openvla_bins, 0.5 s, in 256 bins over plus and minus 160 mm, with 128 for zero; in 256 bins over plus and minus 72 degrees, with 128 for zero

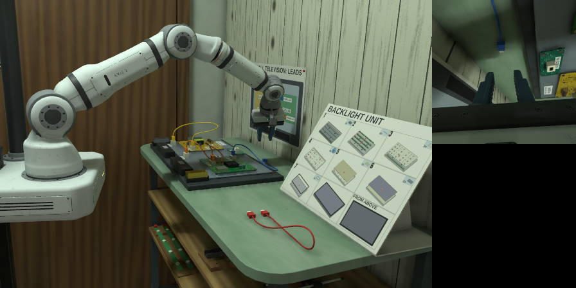R 183 -26 1504, -3 73 69, -99 7 -11, 31. Base. Camera 426, 2 -97 -24

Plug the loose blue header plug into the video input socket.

132 148 136 128 129 134 71 128 128 128
